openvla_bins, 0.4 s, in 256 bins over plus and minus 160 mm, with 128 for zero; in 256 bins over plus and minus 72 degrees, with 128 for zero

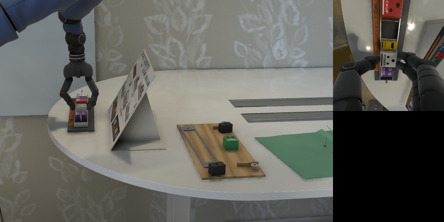R -335 -24 1932, 2 95 32, 99 -7 13, 39, tips 0 -31 176, 15 30 178, -15 30 178. Base. Camera 1728, 2 -95 -32

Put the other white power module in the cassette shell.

127 137 131 128 128 128 40 128 128 128 128 128 128 128 128 128 128 128 128
